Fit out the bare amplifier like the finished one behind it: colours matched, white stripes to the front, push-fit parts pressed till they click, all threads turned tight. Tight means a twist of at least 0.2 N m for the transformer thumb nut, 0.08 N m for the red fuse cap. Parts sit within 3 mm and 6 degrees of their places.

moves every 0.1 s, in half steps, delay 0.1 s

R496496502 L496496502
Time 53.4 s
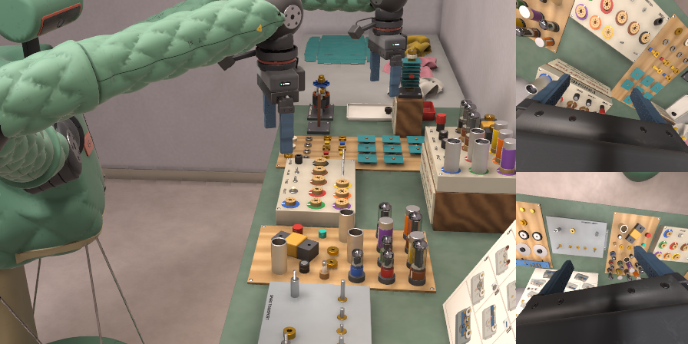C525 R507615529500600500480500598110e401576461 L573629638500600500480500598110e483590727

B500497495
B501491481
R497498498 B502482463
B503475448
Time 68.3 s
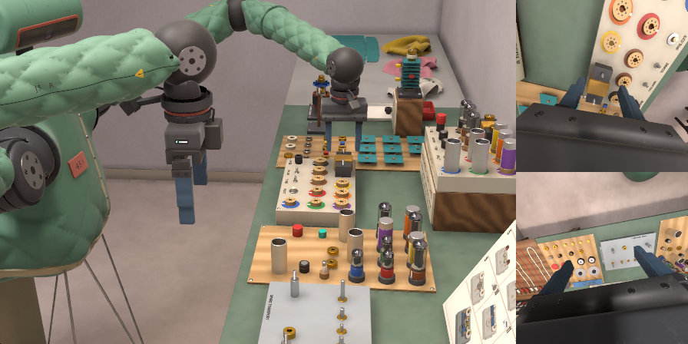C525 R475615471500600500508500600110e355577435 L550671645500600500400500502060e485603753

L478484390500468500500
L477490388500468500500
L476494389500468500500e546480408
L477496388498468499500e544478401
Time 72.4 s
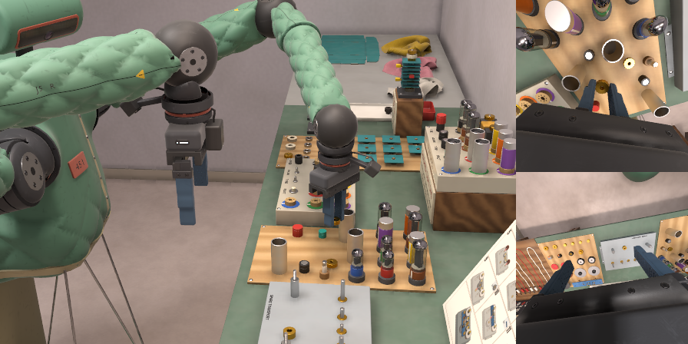C525 R475615471500600500508500600110e355576436 L538678575501600500432501426023e507593695

L520470613499464502500
L519480614500462500500
L519486617500462500500
L518484616500460500500e468494583
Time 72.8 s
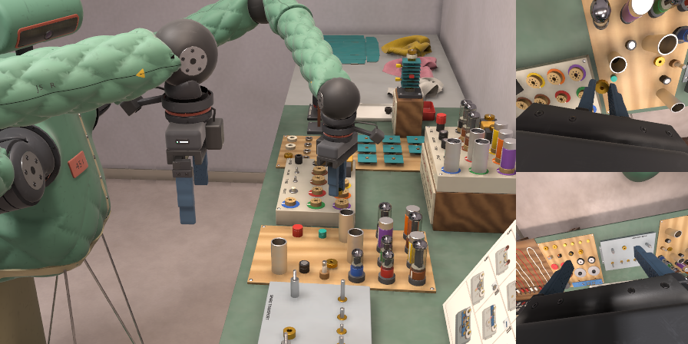C525 R476615471500600500508500600110e355576436 L542673598500600499454500411023e500589715

L518484616502462501500e466494579
L519482614503462500500e465496576
L521484616500462500500e465502576
L519486617500460500500e461502575
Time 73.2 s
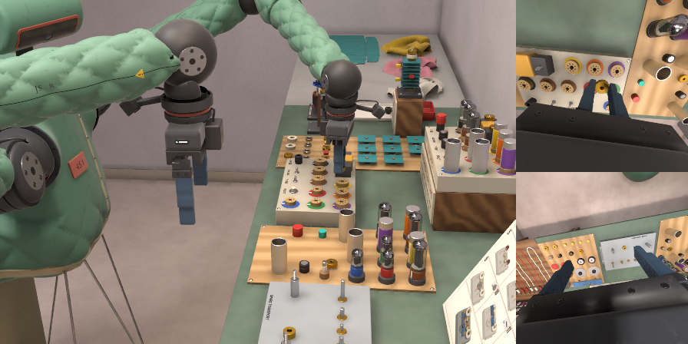C525 R475615471500600500508500600110e355576436 L546671622500600500480500402023e492588734

L518484616500460500500e460506572
L518484616500462500500e459504567
L519488617500462500500e459510567
L519494617502460501500e460514562
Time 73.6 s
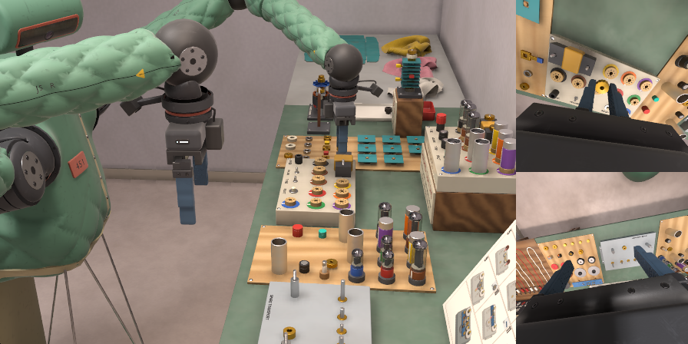C525 R475615471500600500508500600110e355577435 L550668646500600499508499400023e481588750

L518504612503462500500e466518554
L516514598501468498500e472520546
L510528569500478500500e486522530
L504532532500490500500
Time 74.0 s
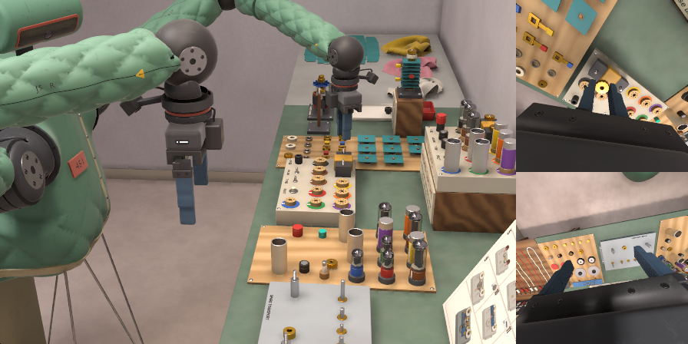C525 R475615471500600500508500600110e355577435 L553671665500600499531499405023e474592761

L500524510
L499514502
L499504502
hold
